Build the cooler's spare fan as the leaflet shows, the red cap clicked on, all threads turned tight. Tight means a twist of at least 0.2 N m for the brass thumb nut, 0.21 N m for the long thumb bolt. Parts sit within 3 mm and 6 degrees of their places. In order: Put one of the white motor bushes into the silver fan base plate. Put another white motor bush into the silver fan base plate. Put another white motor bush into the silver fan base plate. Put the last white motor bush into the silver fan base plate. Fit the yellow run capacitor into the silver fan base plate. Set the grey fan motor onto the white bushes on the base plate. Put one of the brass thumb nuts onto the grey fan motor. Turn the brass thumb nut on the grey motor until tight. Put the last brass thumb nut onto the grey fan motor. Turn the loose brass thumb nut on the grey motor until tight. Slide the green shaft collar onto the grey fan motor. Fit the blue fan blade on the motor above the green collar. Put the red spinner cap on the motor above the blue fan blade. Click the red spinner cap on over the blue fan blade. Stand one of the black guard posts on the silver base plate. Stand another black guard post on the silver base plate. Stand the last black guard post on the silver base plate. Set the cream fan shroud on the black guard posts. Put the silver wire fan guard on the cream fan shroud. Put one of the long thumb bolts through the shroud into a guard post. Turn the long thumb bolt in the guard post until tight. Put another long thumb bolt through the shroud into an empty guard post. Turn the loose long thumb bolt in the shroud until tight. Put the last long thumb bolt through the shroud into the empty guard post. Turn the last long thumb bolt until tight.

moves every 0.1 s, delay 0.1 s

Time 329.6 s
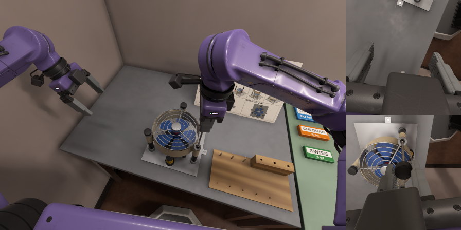C554 R519598306500600499492499400027e596571287 L429606334538593496489500401094e369568263 E508554

R500504499
R500505500
R500505500
R500505500
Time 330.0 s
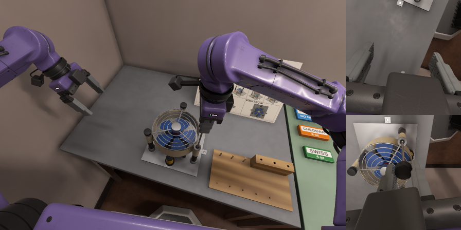C554 R519599306500600499492499400027e596572287 L429606334538593496489500401094e369568263 E508554

R500505500
R500504500
hold
hold
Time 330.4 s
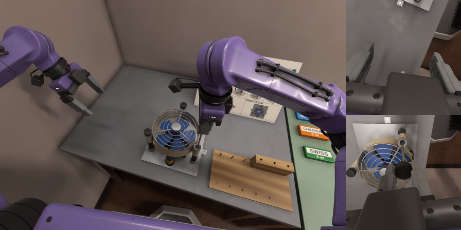C554 R519601306500600499492499400027e596574288 L429606334538593496489500401094e369568263 E508554

hold
R500510500
R500521500
R500534499
R501541500
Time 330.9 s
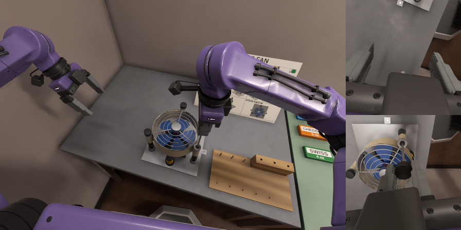C554 R519604306500600499492499400027e596576288 L429606334538593496489500401094e369568263 E508554

R501546500e500541494
R501546500
R500544499
R500539499
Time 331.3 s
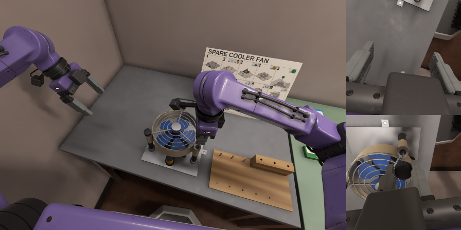C554 R519620306500600499492499400027e596590286 L429606334538593496489500401094e369568263 E508554

R500531500
R500521500
R500511500
hold
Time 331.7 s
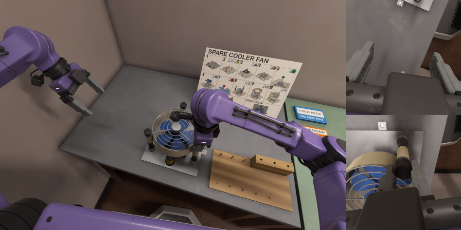C554 R519632306500600499492499400027e596599283 L429607334538593496489500401094e369568263 E508554

hold
R500501500500523500504e501496501
R500501500500547500500
R500501500500565500500e506481503
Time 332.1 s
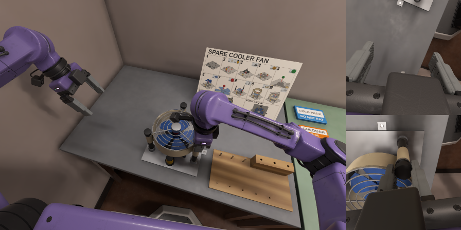C554 R519632306500600499486499401027e597599282 L429607334538593496489500401094e369568263 E508554

R500501500500568500500
R500501500500568500500e507479502
R500501500500569500500e506479502
R500501500499569500500
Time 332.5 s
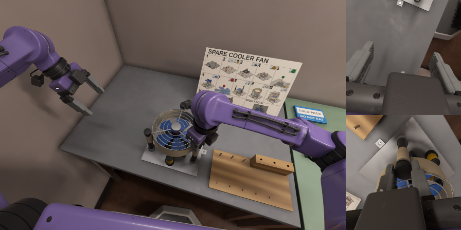C554 R519632306499600500419499442027e599592283 L429606334537593496489500401094e368568263 E508554

R500501500499569500500e504479502
R501501500499568500500
R501501500500568500500e500479502
R501501500500568500500e501481501
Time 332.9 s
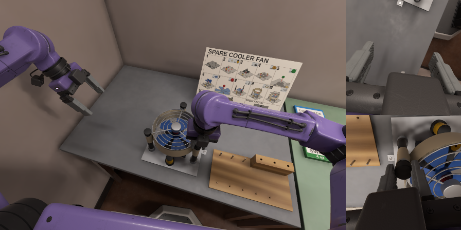C554 R519632306499600501403499522027e600584284 L429606334537593496489500401094e369568263 E508554

R501501500500569500500
R501501500499568500500e499479502
R501501500499568500500
R501501500499568500500e498481501
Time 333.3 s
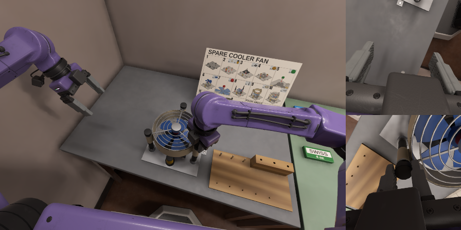C554 R519633306499600501452499588027e601577285 L429607334538593496489500401094e369568263 E508554

R501501500500569500500
R501501500500568500500e495480501
R501501500499568500500
R501501500499568500500e495479500
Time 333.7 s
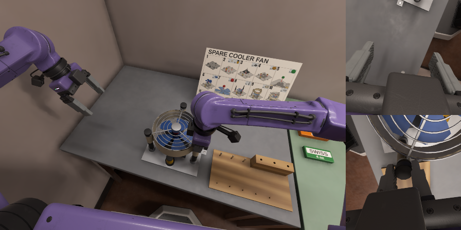C554 R519633306500600501534499594027e600569285 L429607334538593496489500401094e369568263 E508554

R501501500499568500500e496479499
R501501500499568500500
R501501500499568500500e492478499
R501501500500569500500e493478498
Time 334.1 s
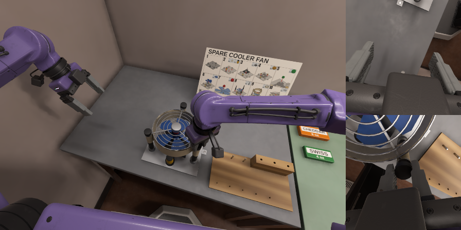C554 R519633306500600500593499538027e598561285 L429606334538593496489500401094e369568263 E508554

R501501500500569499500
R501501500500568500500e491477497
R501501499500568500500e491476496
R500501499500568500500
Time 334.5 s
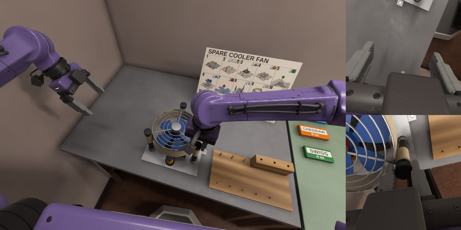C554 R519633306500600500590500455027e596552284 L429606334538593496489500401094e369568263 E508554

R500502499499568500500e474453490
R499502498499566500500e454433482
R500502498499562499500e429419470
R501501499500546499500e435437471
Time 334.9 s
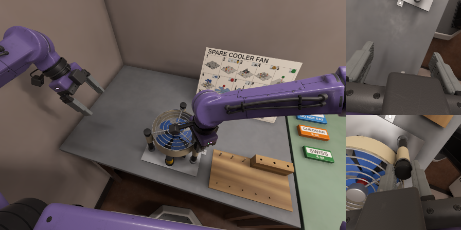C554 R518633306499600499527499404027e587538280 L429606334537593496489500401094e368568263 E508554

R501500500
R501500500500508499500
hold
hold
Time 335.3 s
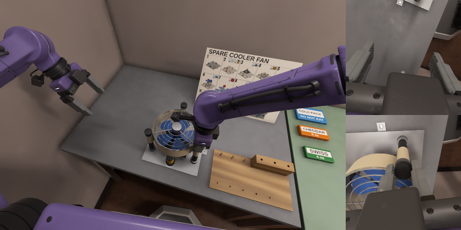C554 R519633306500600499487499401027e573522273 L429607334538593496489500401094e369568263 E508554

R500500500500500500500
hold
hold
hold
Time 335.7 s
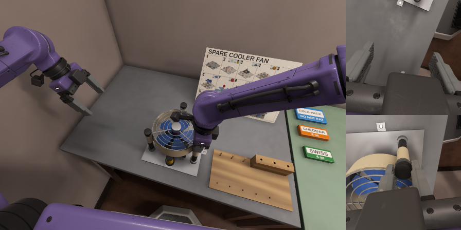C554 R519633306499600499486499401027e572522273 L429607334538593496489500401094e369568263 E508554

R501500500500495500511
R501500500500475500500e496498498
R501500499500451500500
R501500499500435500500
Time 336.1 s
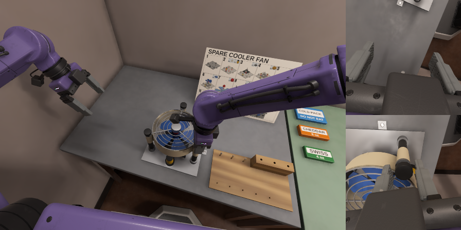C554 R519633306499600499503499400038e572522273 L429607334538593496489500401094e368568263 E508554

R500500499500429500500e527520513
R501500501501429500500
R501500501501429500500e529527513
R501501500500429500500
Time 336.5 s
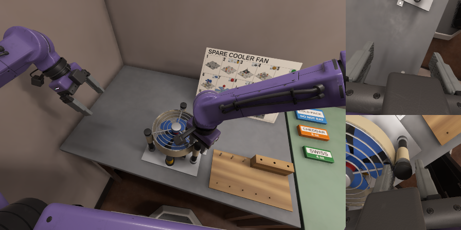C554 R519633306500600500578500437038e578527276 L429607334538593496489500401094e368568263 E508554

R500501499500429500500e527530511
R500500500500429500500
R500500500500429500500e521529509
R500500500500429500500
